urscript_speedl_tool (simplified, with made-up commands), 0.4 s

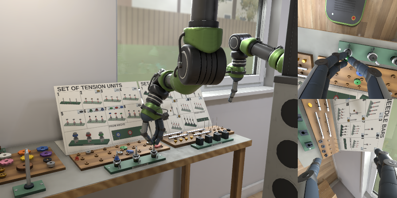R 358 167 1231, -28 72 64, -40 -69 60, 126, tips 0 -75 146, 12 74 147, -12 74 147. L 23 343 953, 8 100 6, -80 10 -59, 0, tips 0 10 146, 12 -9 147, -12 -6 147. Base. Camera 423, 0 19 98, 100 -2 0

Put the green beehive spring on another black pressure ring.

right: speedl(in_tool([0.000, 0.000, 0.000, 0.00, 0.00, 0.00]), a=5)
right: rq_move(0)
right: set_thumb([0.000, 0.000, 0.000])
right: set_index([0.000, 0.000, 0.000])
right: set_middle([0.000, 0.000, 0.000])
left: speedl(in_tool([-0.001, 0.001, 0.021, 0.00, 0.01, 0.00]), a=5)
left: rq_move(255)
left: set_thumb([0.000, 0.000, 0.000])
left: set_index([0.000, 0.000, 0.000])
left: set_middle([0.000, 0.000, 0.000])
set_base([0.000, 0.000, 0.000])
